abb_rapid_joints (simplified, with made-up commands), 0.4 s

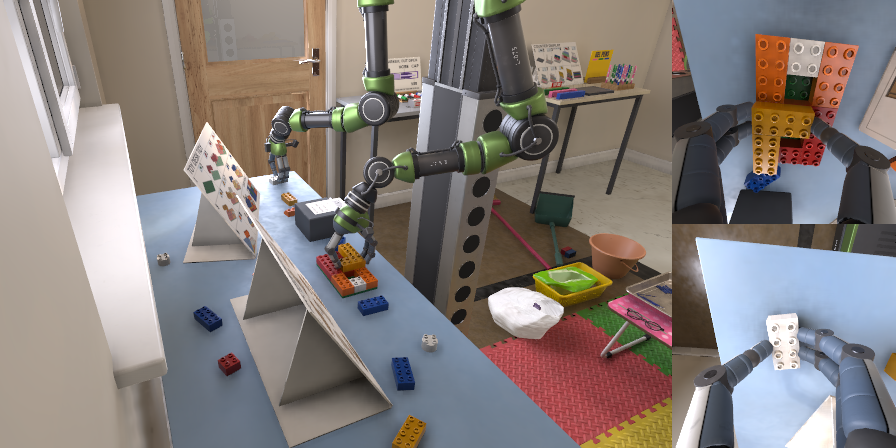R joints 50 -14 96 -25 -49 -139, 271 -506 26, 0 0 -100, -17 98 0, 26, tips 0 -21 144, 12 22 146, -12 22 146. L joints -25 -31 111 -23 -46 -144, 298 150 45, -1 1 -100, 100 0 -1, 57, tips 0 35 144, 12 -39 146, -12 -39 146. Torso joints 705. Base. Camera 740 1000 660, -38 -80 -47, -91 42 1
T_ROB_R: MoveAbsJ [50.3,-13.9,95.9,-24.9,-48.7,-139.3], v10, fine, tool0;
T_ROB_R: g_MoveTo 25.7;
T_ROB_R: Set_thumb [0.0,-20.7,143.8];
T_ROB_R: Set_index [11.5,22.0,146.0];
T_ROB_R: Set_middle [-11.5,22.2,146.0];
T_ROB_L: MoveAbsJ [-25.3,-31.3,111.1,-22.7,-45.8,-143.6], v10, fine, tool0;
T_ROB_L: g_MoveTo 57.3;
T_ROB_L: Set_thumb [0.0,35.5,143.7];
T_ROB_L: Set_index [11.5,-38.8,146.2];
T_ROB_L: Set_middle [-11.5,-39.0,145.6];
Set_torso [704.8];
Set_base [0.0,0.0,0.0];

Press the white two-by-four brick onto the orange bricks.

T_ROB_R: MoveAbsJ [42.5,-15.5,102.1,-31.4,-62.2,-128.2], v80, fine, tool0;
T_ROB_R: g_MoveTo 10.9;
T_ROB_R: Set_thumb [0.0,-1.9,136.8];
T_ROB_R: Set_index [11.5,5.3,140.1];
T_ROB_R: Set_middle [-11.5,5.5,140.2];
T_ROB_L: MoveAbsJ [-25.3,-31.8,112.8,-22.1,-47.4,-144.4], v20, fine, tool0;
T_ROB_L: g_MoveTo 62.4;
T_ROB_L: Set_thumb [0.0,38.9,143.7];
T_ROB_L: Set_index [11.5,-41.9,146.3];
T_ROB_L: Set_middle [-11.5,-42.2,145.8];
